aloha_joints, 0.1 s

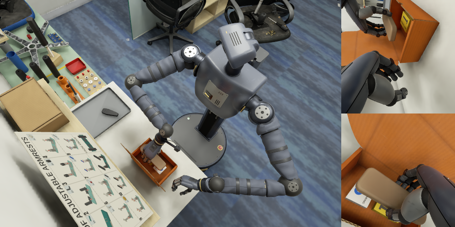R joints 72 26 -95 108 33 -81 89, 513 -30 845, 0 0 -100, 100 2 0, 50, tips 15 13 124, 21 77 125, 4 78 125, -13 78 121, -27 75 109. L joints 62 65 -89 112 -116 18 132, 533 196 856, 67 -1 -74, -2 100 -4, 23, tips 15 -28 124, 21 -66 125, 4 -66 126, -12 -67 122, -28 -70 110. Torso joints 679. Base. Camera 722 204 2015, -36 -28 -89, -71 70 7
[1.083, 1.138, -1.545, 1.961, -2.026, 0.307, 2.301, 0.24, 0.015, -0.028, 0.124, 0.021, -0.066, 0.125, 0.004, -0.066, 0.126, -0.012, -0.067, 0.122, -0.028, -0.070, 0.110, 1.259, 0.451, -1.660, 1.893, 0.581, -1.409, 1.550, 0.52, 0.015, 0.013, 0.124, 0.021, 0.077, 0.125, 0.004, 0.078, 0.125, -0.013, 0.078, 0.121, -0.027, 0.075, 0.109, 0.679, 0.000, 0.000, 0.000]

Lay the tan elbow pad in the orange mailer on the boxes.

[1.081, 1.138, -1.542, 1.963, -2.032, 0.309, 2.306, 0.24, 0.015, -0.027, 0.124, 0.021, -0.066, 0.126, 0.004, -0.066, 0.125, -0.012, -0.067, 0.122, -0.028, -0.069, 0.110, 1.253, 0.431, -1.661, 1.883, 0.572, -1.413, 1.559, 0.36, 0.015, 0.026, 0.123, 0.021, 0.070, 0.125, 0.004, 0.074, 0.124, -0.013, 0.077, 0.122, -0.027, 0.075, 0.109, 0.679, 0.000, 0.000, 0.000]
